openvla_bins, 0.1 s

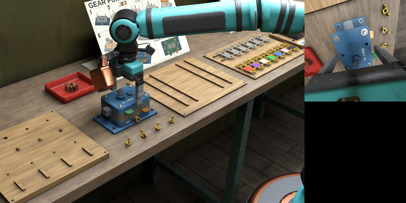R -83 -25 1377, -3 85 53, 69 40 -61, 110. Camera 795, 3 -85 -53

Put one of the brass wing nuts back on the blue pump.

140 126 117 129 108 115 255
